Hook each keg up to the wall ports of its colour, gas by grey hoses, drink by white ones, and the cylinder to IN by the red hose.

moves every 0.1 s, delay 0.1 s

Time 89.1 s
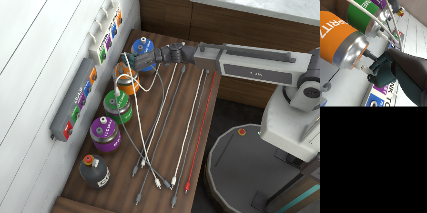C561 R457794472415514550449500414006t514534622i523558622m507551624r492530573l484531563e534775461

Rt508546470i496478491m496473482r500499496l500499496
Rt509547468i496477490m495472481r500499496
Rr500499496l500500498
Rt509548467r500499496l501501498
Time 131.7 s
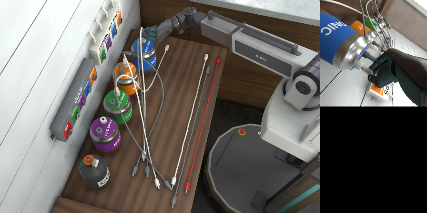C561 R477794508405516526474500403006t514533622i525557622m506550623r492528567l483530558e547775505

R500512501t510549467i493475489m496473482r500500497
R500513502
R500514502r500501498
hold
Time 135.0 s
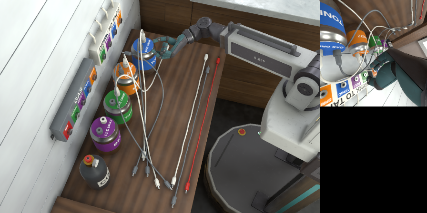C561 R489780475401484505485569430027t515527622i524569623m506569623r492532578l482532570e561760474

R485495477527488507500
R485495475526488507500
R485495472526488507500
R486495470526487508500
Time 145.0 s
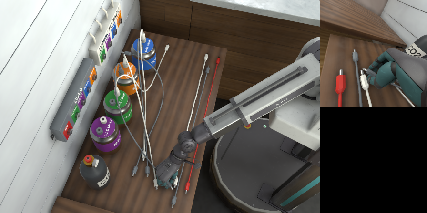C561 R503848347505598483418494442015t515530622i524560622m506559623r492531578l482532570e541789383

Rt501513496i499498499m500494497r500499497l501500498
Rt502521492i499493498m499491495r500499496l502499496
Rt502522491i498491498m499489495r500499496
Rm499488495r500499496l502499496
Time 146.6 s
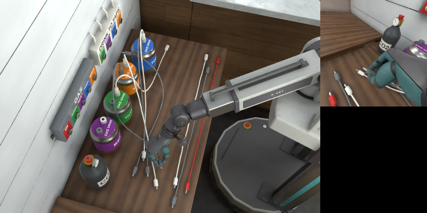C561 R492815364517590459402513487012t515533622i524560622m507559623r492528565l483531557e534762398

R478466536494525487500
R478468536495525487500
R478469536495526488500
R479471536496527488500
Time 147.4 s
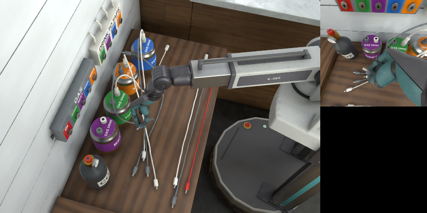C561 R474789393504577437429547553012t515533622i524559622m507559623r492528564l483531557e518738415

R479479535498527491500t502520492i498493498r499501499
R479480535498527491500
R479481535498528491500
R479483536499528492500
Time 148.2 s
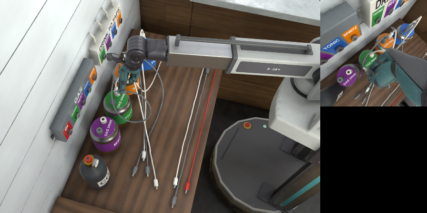C561 R455774423473578444501559581012t515533622i523560622m507559623r492529564l483531557e497722428

R487493521501517496500
R493496513501510497500
R497499506t502518493r500500498
Rt501513495i500495499m498491496
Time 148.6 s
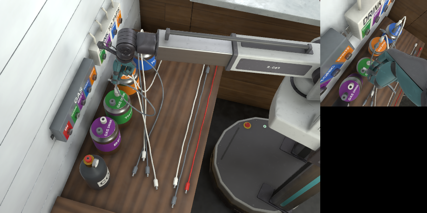C561 R451773429467580450518557580012t515533622i523560622m507559623r492529564l483531557e491719430

hold
hold
hold
hold
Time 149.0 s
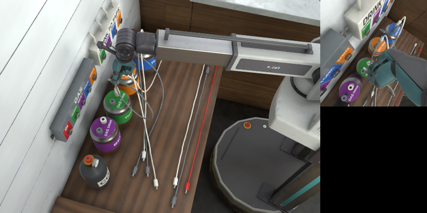C561 R451773429467580450518557580012t515533622i524561622m506559623r492529564l483531557e491719430

R492503505500499500500
R483506508
R477507510500498500500
R477506510
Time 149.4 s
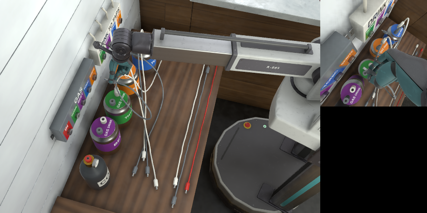C561 R445775431468580450517557580012t515533622i524561622m506559623r492529564l483531557e485721432

R482503508
R489501505
hold
R499499501
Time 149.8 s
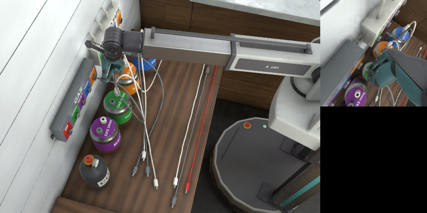C561 R440776433469580449516557581012t515533622i524561622m506559623r492529564l483531557e479722434

R500499501
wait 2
R500499502500499500500
R499499502500498500500
R497499502
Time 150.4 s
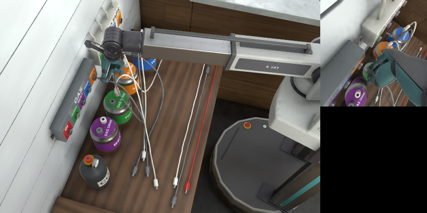C561 R440776433469580449515557581012t515533622i524561622m506559623r492529564l483531557e479722434

R496499502
R495499503t499513495
R496500503
R497500502
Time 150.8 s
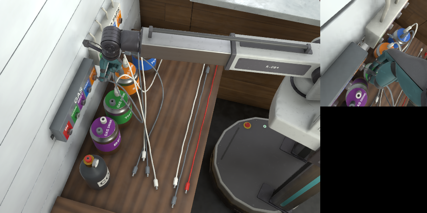C561 R438776434469580449515557581012t515533621i524560622m506559623r492529564l483531557e478722435

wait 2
Rt501515495i499493498m500490496
Rt501519493i498491498m500489495
R498499501t502520492m500488494
R497499502
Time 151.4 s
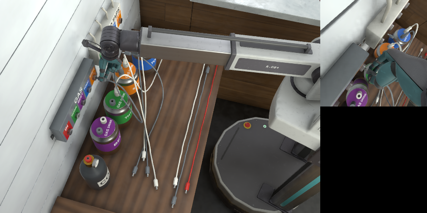C561 R437776434469580449515557581012t515533621i523560622m506559623r492529564l483531557e477722435

hold
R497500502
hold
hold
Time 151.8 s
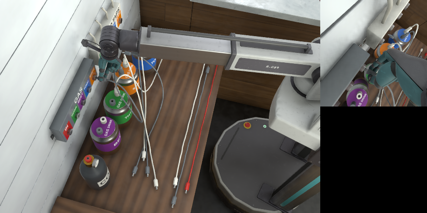C561 R437776434470581449515557581012t514533622i523560622m507559623r492529564l483531557e476722435

R496500501500502501500
R494500502500503502500
R492499502
R493499502500501501500
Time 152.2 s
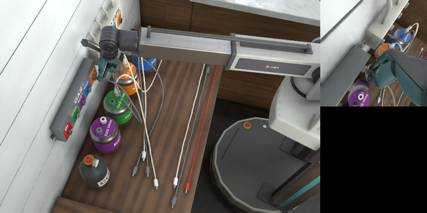C561 R436776435467580450517557581012t513533621i523560622m507559623r492529564l483531557e476722435

R494499502
hold
hold
Rt506520492
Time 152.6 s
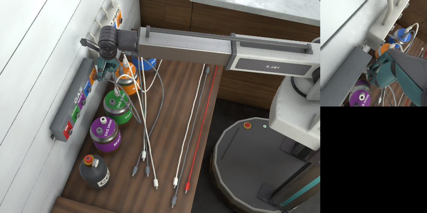C561 R435775435467580450517557580012t512533621i522560622m507559623r492529564l483531557e475722435

Rt505515495i500493498m499491496r500500499
R498500501t502505499i500498500m500497499
R499501501t500499500i500501500m500501500r499500500
R500501500r499500500
R502501500t500500499i500501500r500500499
R510501498499502498500t500500499i500501500m500501499r500500499
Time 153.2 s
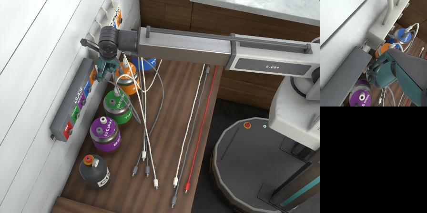C561 R435776435466580450517557580015t512531622i523561623m507560623r492529565l483531557e476722435

R516502496499505497500t500498500i500503500m500503500
R512502497499504497500t500497500
Rt500497500
Rt501499500m500503500r500501504l499501504
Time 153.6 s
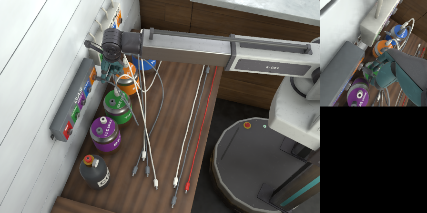C561 R440776433466581451522557579019t512529621i523563623m507563623r492529564l483531557e479722433

Rt502501500i501501500r500501506l500500508
Rt503502501m499498500r499503513l500501513
Rt502505501i501497500m499495500r499502510
Rm500495500
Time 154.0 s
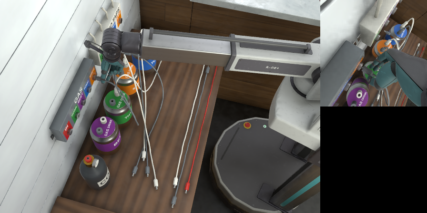C561 R440777433467581451522557579021t514529622i524565623m506564623r492530575l482532567e478722433

Rt501506500m500495500
Rt500500499i500497499m500495500
Ri500497499m500495500
Rm500495500
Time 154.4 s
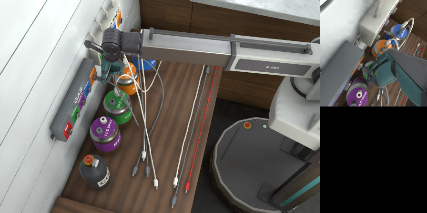C561 R440776433467581451522557579013t515531622i524561622m506557623r491531578l482532570e478722433

Ri500504501m500495500
Rt502517494i499497499m499493496r500499498l500500499
Rt504530488i498490497m499488493r500499496l501499496
Rt503525491i498490497m499491494
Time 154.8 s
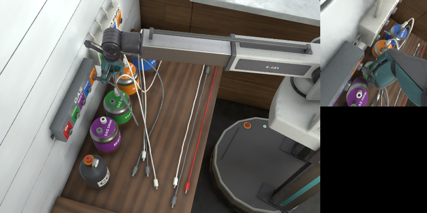C561 R440777433467581451522557579009t514533621i524560622m506553623r491531578l482532569e478722433

Rt505526488i498490497m499488493r500499496l502500496
Rt505531485i498486496m498484491r500499496l502500496
Rt507534481i498483494m499482489r500499496l501500496
Rt507538477i497481493m498480488r500499496l501499496
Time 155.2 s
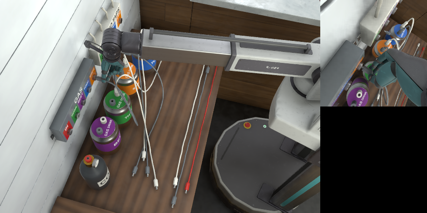C561 R440776433467581451522557579007t514535621i524560622m507554622r491530573l484531563e478722433

Rt509543471i495477491m497476485r500499496l500499496
R499499502t508538478i496481493m498479488r500499496l500500496
R498499502t507536479m498480488r500499496
R495499502t508542474i494477491m497475486r500500496
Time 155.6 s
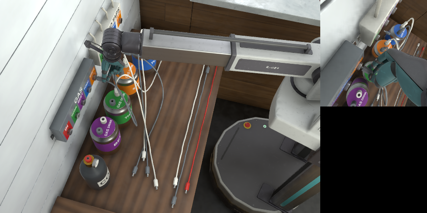C561 R440776433467581451523557579006t514536621i525560622m507553623r492529569l483531558e478722433

R494500503t509545469i495474489m497473483r500500496l500500499
R492500504
R490500505r500500497
R488500505
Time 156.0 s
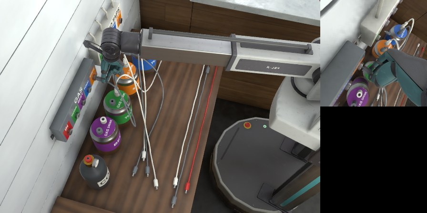C561 R439776433468581451522557579005t513535621i522559622m506552623r492528566l483531557e477722434

R486501506t510546469r500501497
R487501505
R492501503
R495502502
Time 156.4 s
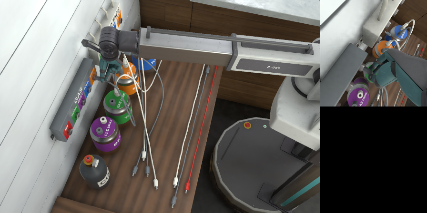C561 R438776434468581450523557579005t513535621i523559622m506552623r492529564l483531556e475722434

R498502501
R499501501
R498501501
hold
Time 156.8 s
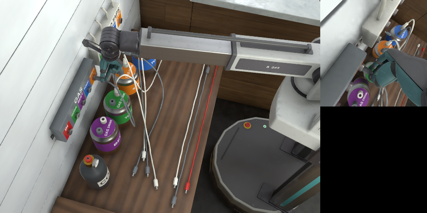C561 R438776434467581451522557579005t513535621i523559622m506552623r492529564l483531556e476722434

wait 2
Rt510546470r500500499
Rt508539478i497480493m498481488r500500501l500500502
Rt504517493i499495498m500498496r500501507l500500505
Rt502496500i500507501m500514500l500501509
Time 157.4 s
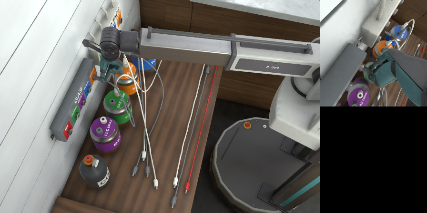C561 R438776434467581451522557579006t513535622i524559622m506553623r492529566l483531558e477722434

Rt502491501i500510501m500517500r499502511l500501512
Rt502490501i500510500m500516500
Rt502491500i500505500m500507500
Rt501497500m500501500r500500502
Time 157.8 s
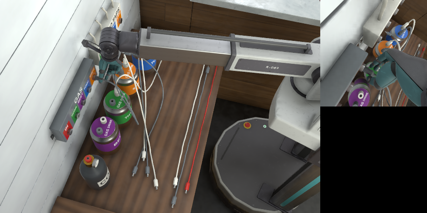C561 R438776434467581451522557579028t515527622i523569623m506570623r491531577l482531569e476722434

Rt500501500i500499500m500498500l500501502
hold
hold
R504496503500500501500r500500499
R508490506500500502500
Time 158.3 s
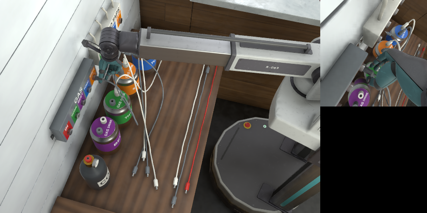C561 R438776434467580451522557579027t515526622i523568623m506569623r491531579l482532570e477722434

R518477504501497506500
R527465498502491510500
R534461487504484514500
R536463478506479516500
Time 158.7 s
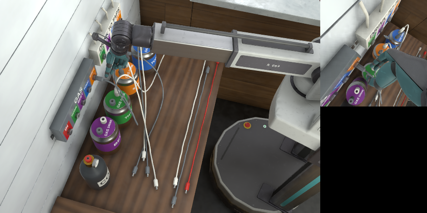C561 R446765433463578450509557582027t515526622i523568623m506569623r491531579l482532570e488716434

R539470468507476516500
R541478460508475515500
R541491453508474514500
R540505450508474511500
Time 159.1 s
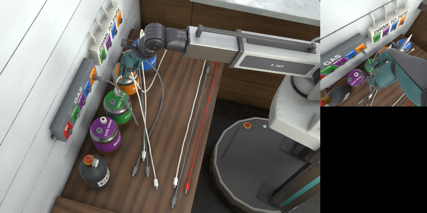C561 R465754415465575445462543582027t515526622i523568623m506569623r491531579l482532570e521711421

R536520449509473509500
R531532450510473507500
R526540452511474505500
R522545454511474504500
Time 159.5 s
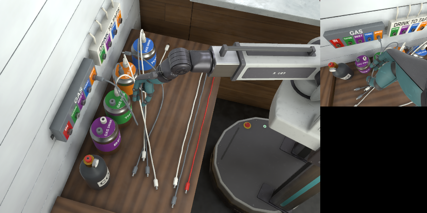C561 R479766393478581446429525566027t515526622i523568623m506569623r491531579l482532570e537723408

R519550456511474504500
R517552458511475504500
R515554460511476504500
R513556462511476503500
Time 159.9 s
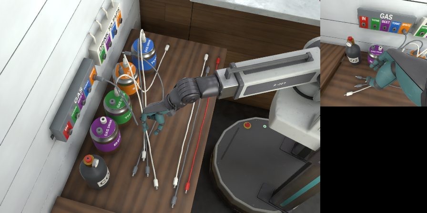C561 R487788375491589455408510538027t515526622i523568623m506569623r491531579l482532570e543741397

R511558463511476503500
R510558463511477504500
R510559463511477505500
R509560465511477506500
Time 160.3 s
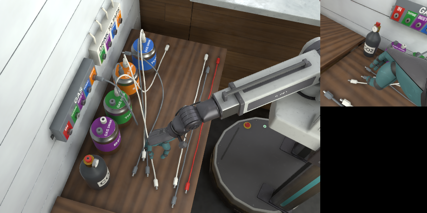C561 R493812359499595469400500506027t515526622i523568623m506569623r491531579l482532570e544760386

R503557475510481505500
R495551486509486504500
R491537495506491503500
R493523501503495502500
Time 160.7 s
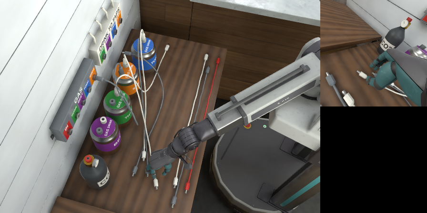C561 R492833351498598481402495483027t515526622i523568623m506569623r491531579l482532570e541777379

R496511503501498501500
hold
hold
R499499501500500500500
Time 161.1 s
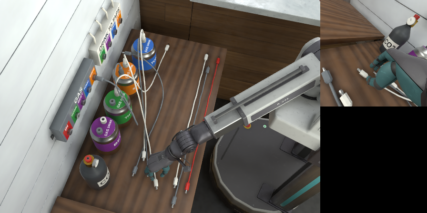C561 R491836352497598483402494481027t515526622i523568623m506569623r491531579l482532570e540780379

hold
R500500501
R500502500500501500500
R499506498500504500500
R498511495500508500500
R498516493499511500500
